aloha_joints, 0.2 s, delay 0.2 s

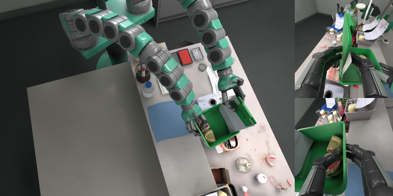R joints 18 15 -22 11 10 11 127, 924 -80 259, 77 -4 -64, -16 -98 -14, 0, tips 0 -6 144, 12 8 146, -12 9 146. L joints -10 13 3 17 28 4 59, 936 79 364, 87 -23 -43, -21 -97 9, 0, tips 0 7 146, 12 -9 146, -12 -10 147. Camera 872 -353 1209, -23 18 -96, 61 79 1
[-0.177, 0.228, 0.060, 0.289, 0.489, 0.071, 1.038, 0.00, 0.000, 0.007, 0.146, 0.012, -0.009, 0.146, -0.012, -0.010, 0.147, 0.311, 0.262, -0.385, 0.200, 0.170, 0.194, 2.213, 0.00, 0.000, -0.006, 0.144, 0.012, 0.008, 0.146, -0.012, 0.009, 0.146]

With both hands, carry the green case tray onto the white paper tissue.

[-0.113, 0.178, 0.099, 0.355, 0.452, 0.028, 1.001, 0.00, 0.000, -0.016, 0.133, 0.012, 0.009, 0.138, -0.012, 0.010, 0.138, 0.259, 0.248, -0.423, 0.208, 0.325, 0.181, 2.129, 0.00, 0.000, 0.012, 0.134, 0.012, -0.008, 0.138, -0.012, -0.009, 0.138]
